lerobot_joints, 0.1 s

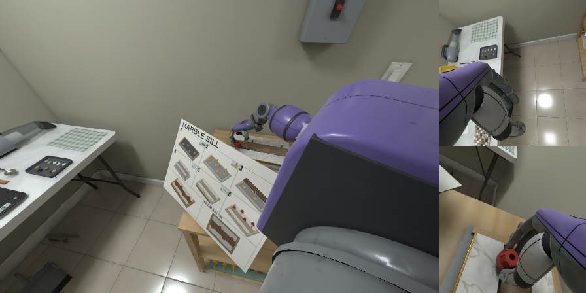R joints 22 63 7 70 85 -57 -39, 437 -565 59, -1 0 -100, 98 20 -1, 33, tips 15 22 124, 24 71 125, 6 69 124, -11 42 59. L joints 137 20 -61 21 68 -116 -28, 558 292 504, -37 21 -91, -79 44 42, 30, tips 15 -24 125, 23 -69 125, 6 -69 125, -10 -40 66. Torso joints 471. Base. Head -49 41. Camera 122 -63 547, 50 -56 -66, -75 -66 0
{"right_j1.pos": 21.7, "right_j2.pos": 63.4, "right_j3.pos": 6.6, "right_j4.pos": 69.7, "right_j5.pos": 85.0, "right_j6.pos": -57.3, "right_j7.pos": -39.4, "right_grip.pos": 34, "right_thumb_x.pos": 15.0, "right_thumb_y.pos": 22.3, "right_thumb_z.pos": 124.2, "right_index_x.pos": 23.8, "right_index_y.pos": 70.7, "right_index_z.pos": 125.3, "right_middle_x.pos": 6.4, "right_middle_y.pos": 69.0, "right_middle_z.pos": 124.5, "right_ring_x.pos": -10.7, "right_ring_y.pos": 42.2, "right_ring_z.pos": 58.7, "left_j1.pos": 137.3, "left_j2.pos": 20.2, "left_j3.pos": -60.5, "left_j4.pos": 20.9, "left_j5.pos": 68.0, "left_j6.pos": -115.7, "left_j7.pos": -27.8, "left_grip.pos": 31, "left_thumb_x.pos": 15.2, "left_thumb_y.pos": -24.4, "left_thumb_z.pos": 124.6, "left_index_x.pos": 23.4, "left_index_y.pos": -69.1, "left_index_z.pos": 124.9, "left_middle_x.pos": 5.9, "left_middle_y.pos": -69.2, "left_middle_z.pos": 125.2, "left_ring_x.pos": -10.1, "left_ring_y.pos": -40.2, "left_ring_z.pos": 65.8, "t1.pos": 470.9, "forward.pos": 0.0, "left.pos": 0.0, "turn_left.pos": 0.0, "pan.pos": -48.6, "tilt.pos": 41.3}

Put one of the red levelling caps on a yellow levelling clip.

{"right_j1.pos": 39.3, "right_j2.pos": 61.0, "right_j3.pos": -1.5, "right_j4.pos": 52.9, "right_j5.pos": 91.6, "right_j6.pos": -72.6, "right_j7.pos": -69.6, "right_grip.pos": 39, "right_thumb_x.pos": 15.1, "right_thumb_y.pos": 21.6, "right_thumb_z.pos": 124.2, "right_index_x.pos": 23.8, "right_index_y.pos": 72.7, "right_index_z.pos": 125.3, "right_middle_x.pos": 6.4, "right_middle_y.pos": 73.6, "right_middle_z.pos": 125.0, "right_ring_x.pos": -9.7, "right_ring_y.pos": 41.3, "right_ring_z.pos": 63.6, "left_j1.pos": 137.3, "left_j2.pos": 20.1, "left_j3.pos": -60.5, "left_j4.pos": 20.7, "left_j5.pos": 67.9, "left_j6.pos": -115.6, "left_j7.pos": -27.9, "left_grip.pos": 31, "left_thumb_x.pos": 15.4, "left_thumb_y.pos": -24.1, "left_thumb_z.pos": 124.7, "left_index_x.pos": 23.4, "left_index_y.pos": -69.1, "left_index_z.pos": 124.9, "left_middle_x.pos": 5.9, "left_middle_y.pos": -69.4, "left_middle_z.pos": 125.8, "left_ring_x.pos": -10.1, "left_ring_y.pos": -40.2, "left_ring_z.pos": 65.9, "t1.pos": 470.9, "forward.pos": 0.0, "left.pos": 0.0, "turn_left.pos": 0.0, "pan.pos": -48.4, "tilt.pos": 41.3}
